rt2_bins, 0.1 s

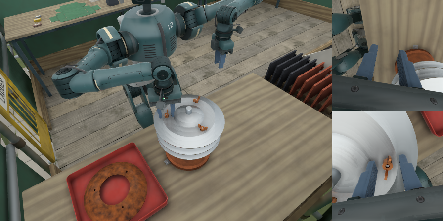R 434 -175 276, 1 0 -100, -44 -90 0, 36. L 345 170 317, 1 -2 -100, 95 -30 1, 32. Base. Camera 871 -412 829, -60 33 -73, 54 84 -7

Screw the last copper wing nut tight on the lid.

0 132 121 128 128 128 130 172 128 128 128 128 128 128 181 128 128 128
